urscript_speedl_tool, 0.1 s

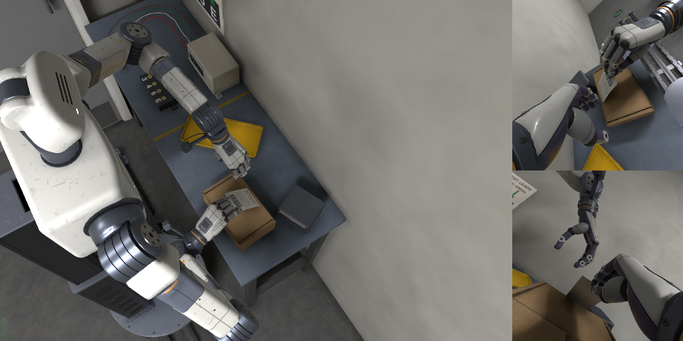R -60 1273 491, 63 47 61, 31 -88 36, 0, tips 15 43 124, 20 54 125, 4 52 126, -11 57 120, -28 61 110. L -69 1246 604, -6 99 13, -71 -14 69, 56, tips 15 -12 124, 21 -82 126, 4 -82 125, -13 -83 122, -27 -85 109. Base. Camera 2230, 1 90 43, 100 -2 0

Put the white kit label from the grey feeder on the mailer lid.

speedl(in_tool([0.006, -0.056, 0.006, 0.00, 0.00, 0.00]), a=5) # right
rq_move(255) # right
set_thumb([0.000, 0.000, 0.000]) # right
set_index([0.000, 0.000, 0.000]) # right
set_middle([0.000, 0.000, 0.000]) # right
set_ring([0.000, 0.000, 0.000]) # right
set_little([0.000, 0.000, 0.000]) # right
speedl(in_tool([0.000, 0.000, 0.000, 0.00, 0.00, 0.00]), a=5) # left
rq_move(107) # left
set_thumb([0.000, 0.000, 0.000]) # left
set_index([0.000, 0.000, 0.000]) # left
set_middle([0.000, 0.000, 0.000]) # left
set_ring([0.000, 0.000, 0.000]) # left
set_little([0.000, 0.000, 0.000]) # left
set_base([0.000, 0.000, 0.00])
